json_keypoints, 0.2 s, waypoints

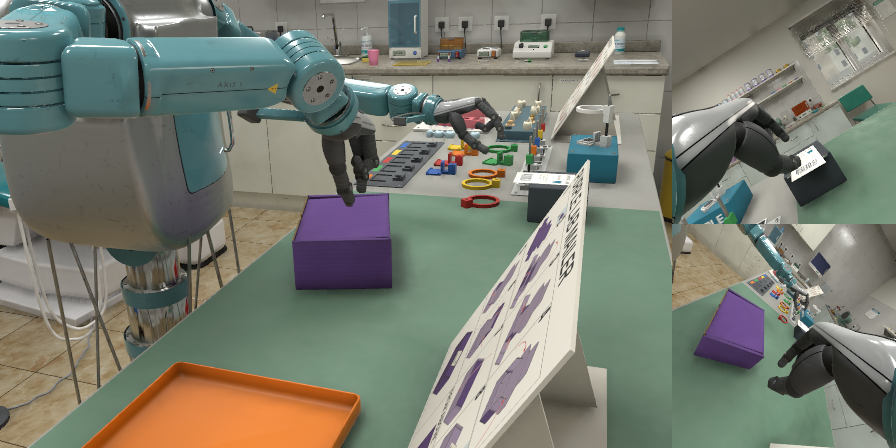R 418 -218 1041, 5 16 -99, 34 93 17, 10, tips 15 29 125, 15 65 126, 6 44 74. L 633 285 989, 60 -39 -70, -71 15 -69, 16, tips 15 -25 124, 15 -68 126, 6 -44 74. Base. Camera 534 -1053 1300, -16 93 -34, 99 15 -5
{"right": {"points": [412.0, -237.4, 1159.1, 413.3, -232.1, 1038.3, 423.5, -204.1, 1043.4], "thumb": [15.3, 28.8, 124.8], "index": [15.4, 64.6, 125.6], "middle": [6.4, 43.7, 74.4]}, "left": {"points": [561.4, 332.3, 1072.3, 620.5, 287.7, 976.1, 645.8, 282.3, 1000.9], "thumb": [14.9, -25.1, 124.5], "index": [15.2, -68.2, 125.6], "middle": [6.2, -43.7, 74.5]}, "base": [0.0, 0.0, 0.000]}

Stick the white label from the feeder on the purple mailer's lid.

{"right": {"points": [411.9, -237.5, 1159.2, 413.1, -232.1, 1038.4, 423.4, -204.0, 1043.6], "thumb": [15.1, 28.9, 124.8], "index": [15.4, 64.3, 125.6], "middle": [6.3, 43.9, 74.4]}, "left": {"points": [566.9, 330.1, 1063.2, 626.1, 285.9, 966.9, 651.8, 280.5, 992.1], "thumb": [15.1, -24.4, 124.1], "index": [14.6, -68.4, 125.4], "middle": [6.1, -43.5, 75.1]}, "base": [-0.2, -0.2, 0.000]}
